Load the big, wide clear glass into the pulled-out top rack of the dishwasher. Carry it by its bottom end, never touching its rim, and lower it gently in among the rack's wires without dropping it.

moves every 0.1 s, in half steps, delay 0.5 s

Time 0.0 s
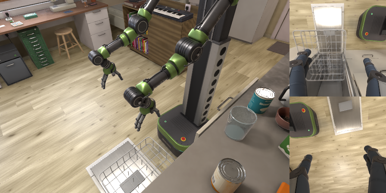C543 R432688488500600500418500442126t500425646i512574647m488574647e484602525 L496689398500600500582500558126t500575645i512426647m488426647e548602435

R504498502 L504498502
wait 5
R503496493498498504500t500501500 L495492496496500505500t500496500i500504500m500504500
R503494483494496509500t500505502i500497501m500497501 L487486492493498512500t500495500i500505500m500505500
R507488464488494515500t500501500i500499500m500499500 L475480485492496520500t500495500i500505500m500505500
R514482449484494518500t500505501i500496501m500496501 L469474480492492527500t500498500i500500499m500500499
R523472431476494521500t500498499i500500499m500500499 L466470475493488536500t500491503i500507502m500507502
R534462419471494525500t500498499 L465466473496484541500t500498500i500502500m500502500
R544452412465496524500i500502499m500502499 L469462473499480544500t500491502i500507502m500507502
R554446408463498520500 L472460473503478544500t500483502i500513502m500513502
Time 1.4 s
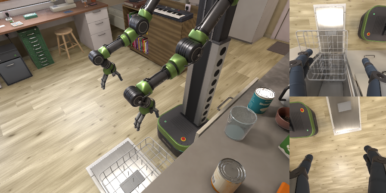C543 R432688485496600497420496441126t500428647i512572647m488572647e487604525 L494687397495600497581505558122t500570646i512431647m488431647e550604436

R561440412460500515500 L478460474506476544500t500500499i500501500m500501500
R565436417459502511500 L480462475508476543500t500509497i500495498m500495498
R571434423458504506500 L487464477509476542500t500512497
R574432428458504502500 L491462477511476541500
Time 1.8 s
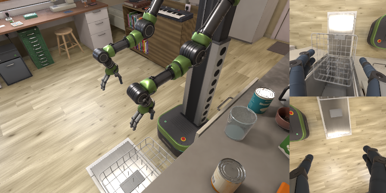C543 R436683472484597483423477440126t500427646i512572646m488572646e497612528 L487682392475597494573523564112t500565647i512435648m488435648e556609437

R578432433458504499500 L497464478514476541500
R581430438461504495500 L498464479515476540500
R583430441461504493500 L502466482517474539500i500499500m500499500
R586430444463502491500 L505464482517474539500
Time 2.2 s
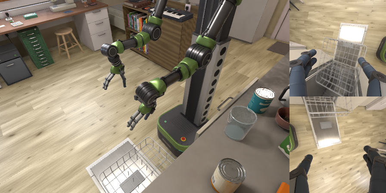C543 R446673458476589462425458448126t500426645i512572646m488572646e507618532 L483676388453588492556536574113t500566646i512436647m488436647e563613437

R588430448466500489500 L509466482519474538500
R592430450467500486500 L510466483519474538500
R593430452468498485500 L513466484520474537500
R595432455470496484500 L515468487522474536500
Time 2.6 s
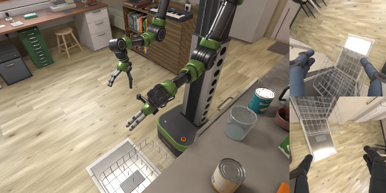C543 R459661446476579444423449461126t500426645i512572646m488572646e514622536 L482670384436576491536540584116t500567645i512434647m488434647e570616438

R595432458472496483500 L518468488523476538500
R597434461473494482500 L519470489523476538500
R598436463476494482500 L519470489525476536500
R601436463476492482500 L522472493524476535500
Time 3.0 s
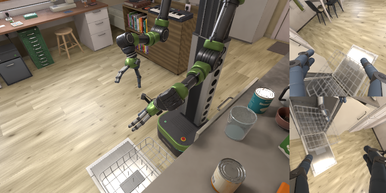C543 R473650437480569430420448471126t500426645i512572646m488572646e520624538 L483664381423562488515536592117t500567645i512433646m488433646e576619440

R601436463478492481500 L523472491524474535500
R602436465478492479500 L524474496525476534500
R601438468480490477500 L525474498526476535500
R604440468483490478500 L526476499526476535500
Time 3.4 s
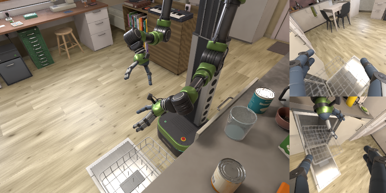C543 R489639429488559420416452477126t500426645i512572646m488572646e524625540 L485659378413547484495524597117t500567645i512433646m488433646e582622442

R605442470483488478500 L526476499526476535500
R605442470484488477500 L527478504526476535500
R605442470484488477500 L526478506526478535500
R607444469486488476500 L527480508526478535500
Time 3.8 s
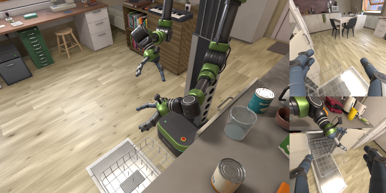C543 R504629423496551414412457478126t500426645i512572646m488572646e526625540 L488655377409535478481510598117t500567645i512433646m488433646e586623446

R607446469487488477500 L528480513528478534500
R608448467489488476500 L527480515528478534500
R610452466490490475500 L526480521528478534500
R612456465493490476500 L524480525527480537500
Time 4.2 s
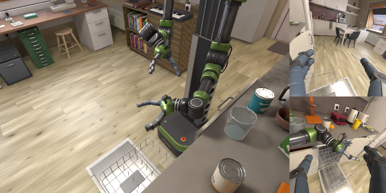C543 R523619417509542409408468476126t500426645i512572646m488572646e529625538 L493651376407519469466487593117t500567645i512433646m488433646e591626452

R611460461493490476500 L521478531527480537500
R612464458494492477500 L519478538527482537500
R610474452497494478500 L514474549527484537500
R611482449498494479500 L509470559526486538500
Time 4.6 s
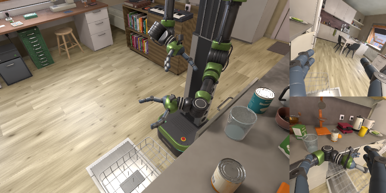C543 R541610411520534408406479472126t500426645i512572646m488572646e531624534 L497648378409507460460466585117t500567645i512433646m488433646e595628460

R611492446502494484500 L499460573525486541500
R609496448502494489500 L493450582523488540500
R599500454504492492500 L491436579515492536500
R585504462505492497500 L493428568507496532500
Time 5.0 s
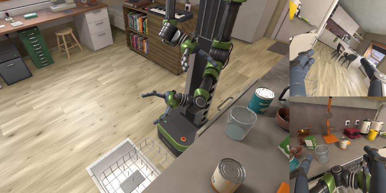C543 R559604403528528408406490469126t500426645i512572646m488572646e535622528 L500644383413496450461444573117t500567645i512433646m488433646e599629468

R566504472506492498500 L497432548499498523500
R550504481 L501444530496500515500
R529502490 L501464516
L501480509498500504500
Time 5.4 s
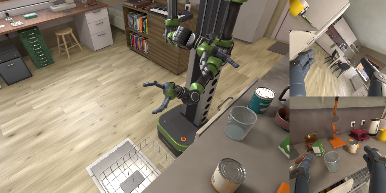C543 R577604394533527410406498465126t500426645i512572646m488572646e540618519 L500636395419485443470428562117t500567645i512433646m488433646e605629476

hold
L501496504
hold
R501498504
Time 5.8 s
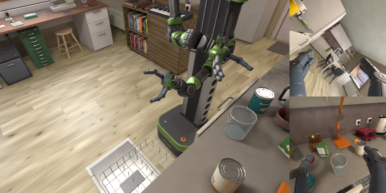C543 R586605390536529411407500462126t500426645i512572646m488572646e543615514 L500627400422476443477425562117t500567645i512433646m488433646e608629479

hold
R501498504
R500496507 L501498504
hold
hold
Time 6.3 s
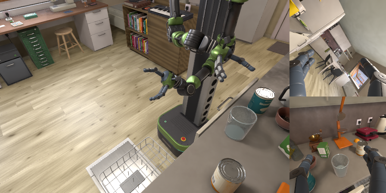C543 R587605389536529412408500462126t500426645i512572646m488572646e543615514 L500626401422475443478425563117t500567645i512433646m488433646e608629479

hold
L501498504
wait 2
R501502504 L501500504
R501510504e499510498 L501508504e499510498
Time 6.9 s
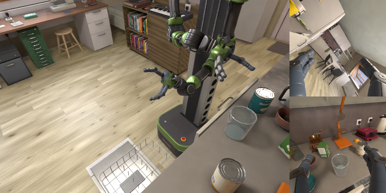C543 R587605390536529412407500462126t500426645i512572646m488572646e543615514 L500626401422475443478425563117t500567645i512433646m488433646e608629479

R501522504e499522498 L501520504e499522498
R501534504e501536497 L501534502e499538498
R501546502e499546498 L501546502e499548498
R501558502e500552500 L501558502e496554498
R501564502e498556501 L499564503e496556498
R501562504e500556500 L501560504e498556497
R501556504e500556500 L501556504e499556498
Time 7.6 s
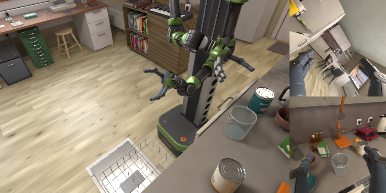C543 R587607390536529412408500462126t500426645i512572646m488572646e543618514 L500628401422475443478425563117t500567645i512433646m488433646e608631479

R501554504e499554498 L501554504e499556498
R501554504e499554498 L501554504e499556498
R501552504e499554498 L499552503e499556498
R501552504e499554498 L501552502e499556498
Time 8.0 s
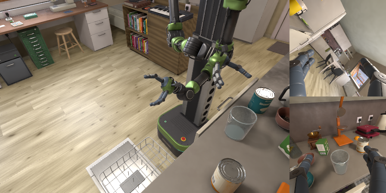C543 R587617390536529412407500462126t500426645i512572646m488572646e543627515 L500637401422475443477425563117t500567645i512433646m488433646e608640479

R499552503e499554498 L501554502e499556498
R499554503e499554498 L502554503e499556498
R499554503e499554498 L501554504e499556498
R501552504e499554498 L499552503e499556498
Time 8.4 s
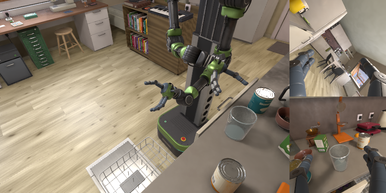C543 R587626390536529412408500462126t500426645i512572646m488572646e543636515 L500647401422475443478425563117t500567645i512433646m488433646e608649479

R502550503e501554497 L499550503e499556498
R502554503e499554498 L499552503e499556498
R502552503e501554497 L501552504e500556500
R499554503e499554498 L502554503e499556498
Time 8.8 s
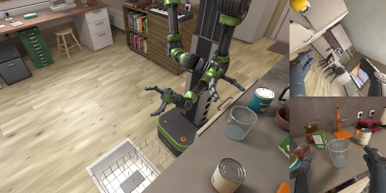C543 R587635390536529412408500462126t500426645i512572646m488572646e543645515 L500656401422475443478425563117t500567645i512433646m488433646e608658479

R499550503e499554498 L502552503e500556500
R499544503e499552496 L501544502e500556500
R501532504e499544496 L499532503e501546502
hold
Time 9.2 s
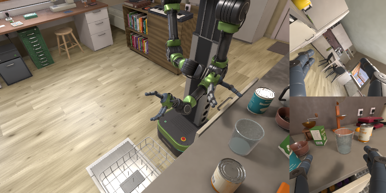C543 R587644390536529412408500462126t500426645i512572646m488572646e543654515 L500665401422475443478425563117t500567645i512433646m488433646e608667479

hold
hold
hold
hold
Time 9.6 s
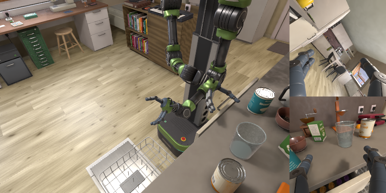C543 R587651390536529412408500462126t500426645i512572646m488572646e543661515 L500672401422475443478425563117t500567645i512433646m488433646e608674479

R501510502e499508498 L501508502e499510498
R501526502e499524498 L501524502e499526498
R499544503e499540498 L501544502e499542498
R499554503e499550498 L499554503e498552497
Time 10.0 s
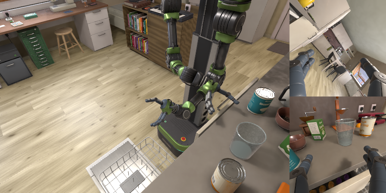C543 R587653390536529412408500462126t500426645i512572646m488572646e543664514 L500674401422475443478425563117t500567645i512433646m488433646e608678479

R499554503e499554498 L499556503e499554498
R499546503e499552496 L501546504e500554500
R501528504 L501528504e500538500
hold
hold
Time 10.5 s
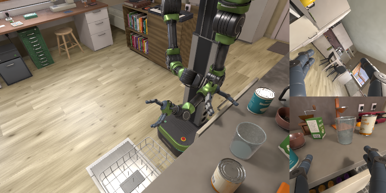C543 R587658390536529412408500462126t500426645i512572646m488572646e543670515 L500679401422476443477425563117t500567645i512433646m488433646e608683479

hold
R501500502
hold
hold
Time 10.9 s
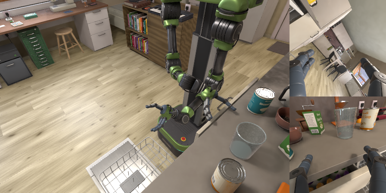C543 R587665390536529412408500462126t500426645i512572646m488572646e543676514 L500686401422475443478425563117t500567645i512433646m488433646e608690479

R510500490500502500500
R523500477500506500500
R536498454500512500500
R545498431500520500500
R541500407500526500500
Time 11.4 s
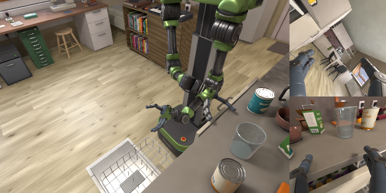C543 R587666390536529412407500462126t500426645i512572646m488572646e543676514 L500686401422475443478425563117t500567645i512433646m488433646e608690479

R533500388500532500500
R518500377500534500500
R508500373500536500500
R502498385500534500500
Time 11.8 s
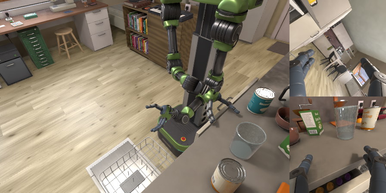C543 R592666383531529410406500467126t500426645i512572646m488572646e546673510 L500686401422475443478425563117t500567645i512433646m488433646e608690479

R501498402500530500500
R500498425500522500500
R498498448500516500500t500504500i500495500m500495500
R498498465500510500500t500505500i500494500m500494500
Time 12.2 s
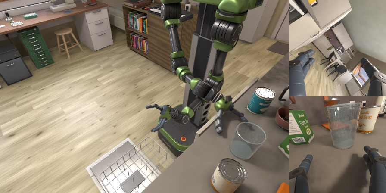C543 R595666363515530406401500485126t500426645i512572646m488572646e552662497 L500687401422475443477425563117t500567645i512433646m488433646e608690479

R499498477500508500500t500505500i500495500m500495500
R500498486500506500500t500505500i500496500m500496500
R500498490t500503501i500497501m500497501
Rt500511502i500491502m500491502 L501498502
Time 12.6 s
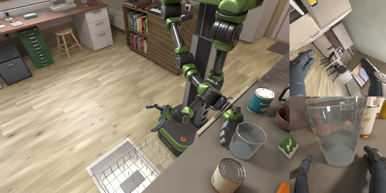C543 R595666349501530404400500499126t500427646i512571647m488571647e557647486 L500687401422475443478425563117t500567645i512433646m488433646e608690479

Rt500503501i500497501m500497501
Rt500508501i500494501m500494501
Rt500498499i500501499m500501499
Rt500506500i500496500m500496500
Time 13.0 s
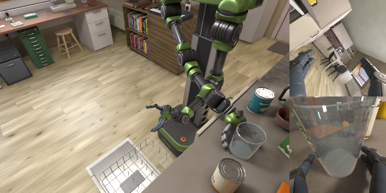C543 R595666345498530405400500502115t500433646i512565647m488565647e558641483 L500687401422475443478425563117t500567645i512433646m488433646e608690479

Rt500500499i500499499m500499499
Rt500501499i500498499m500498499
Rt500501499i500498499m500498499
Rt500502499i500497499m500497499
Rt500503500i500496500m500496500
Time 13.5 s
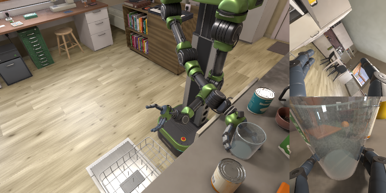C543 R595666344497530405400500503099t500442647i512558648m488558648e558639482 L500687401422475443478425563117t500567645i512433646m488433646e608690479

Rt500504500i500495500m500495500
Rt500504500i500500501m500495500
Rt500504500i500501500m500495500
Rt500504500m500495500
Rt500503500i500498500m500497500
Rt500511500i500491500m500491500
Rt500520499i500484500m500484500
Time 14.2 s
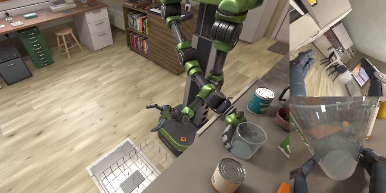C543 R595666344497530405400500503089t500446646i512553647m488552647e558639482 L500687401422475443478425563117t500567645i512433646m488433646e608690479

Rt500523498i500483500m500481499
Rt500524498i500481500m500478499
Ri500481499
Rm500477499
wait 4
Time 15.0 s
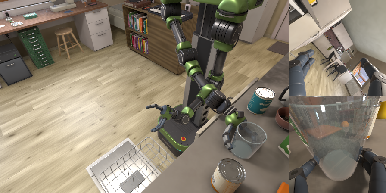C543 R595666344497530405400500503083t500451645i512551647m488550646e558639482 L500687401422475443478425563117t500567645i512433646m488433646e608690479

R501496504
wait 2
R498478504494502499500 L499496503
R494460502489502498500 L499494503
R482432502484502494500 L499492503498500501500
R467410505482500488500 L499490503
R446400513491496480500 L499488503
R425402522501492470500 L499486503499500498500
R407420527515490465500 L499488503501500497500
R398444531525488466500 L499488503501500494500
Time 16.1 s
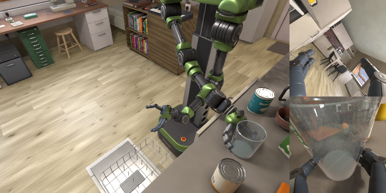C543 R594662344497526403400501504083t500451645i512551647m488550647e558641483 L500686401422475443478425563117t500567645i512433646m488433646e608690479

R386468531534490468500 L500488500501502494500
R377486535537494470500 L500484500501502494500
R367502539541498472500 L500482500501502494500
R364514542541500475500 L501482502501500494500
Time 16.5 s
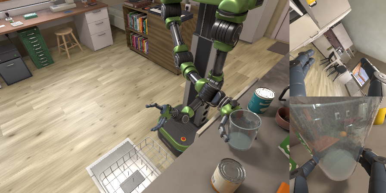C543 R583647346504525403401516500083t500451645i512551647m488550647e551647485 L500684401422475443477426563117t500567645i512433646m488433646e608690479

R363522544541502475500 L501480502500500493500
R367526547539504476500 L502478503500500493500
R369530550539506476500 L502476503500500493500
R371532552539506476500 L503476505498500494500
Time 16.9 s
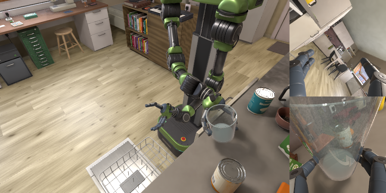C543 R564644351514542410406533501083t500451645i512551647m488550647e539649485 L499683401420478443476426563117t500567645i512433646m488433646e609690480

R371536556538508474500 L502476503498500494500
R373538559538508474500 L502476503498502494500
R378538563537508473500 L502478503
R381538566539508471500 L503480505
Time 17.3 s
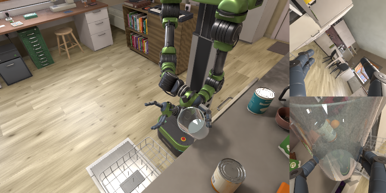C543 R542649358520559422412545512083t500451645i512551647m488550647e527649486 L500679400420482443473427562117t500567645i512433646m488433646e610690481

R386536567537508470500 L503482505499500498500
R390534570536510468500 L503482505497500499500
R392530573535510466500 L503484505
R392526573535510466500 L503486505
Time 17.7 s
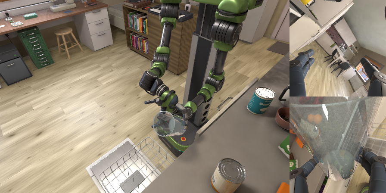C543 R522657368527571435420554526083t500451645i512551647m488550646e516649489 L500676401419484444470428563117t500567645i512433646m488433646e611689482

R395520566530512470500 L503488505498500501500
R401516557524512474500 L502490503
R418510543515512483500 L502492503
R439504532510508490500 L502492503498500501500
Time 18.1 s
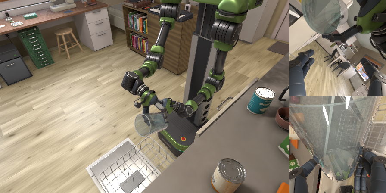C543 R503663379538578449432560542083t500451645i512551647m488550646e506648492 L500674401418484444470429564117t500567645i512433646m488433646e611689483

R464498517505506497500
hold
hold
hold
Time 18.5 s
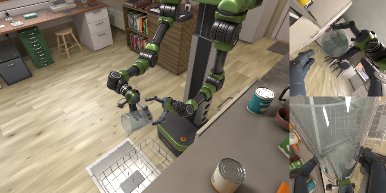C543 R487667388547578458445563555083t500451645i512551647m488550646e496645495 L500672401418484444470429564117t500567645i512433646m488433646e611689483

hold
hold
hold
R502498503
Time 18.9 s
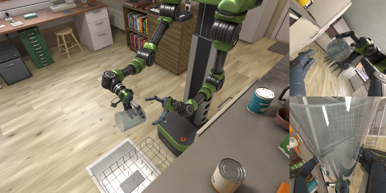C543 R483667390548578459448562558083t500451645i512551647m488550646e494644496 L501671401419483444471429565117t500567645i512433646m488433646e611689483

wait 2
L488494496
L474492486
L453488474
L439486464t500496500i500504500m500504500
L436484463t500494501i500505501m500505501
L441484467t500497500i500503500m500503500
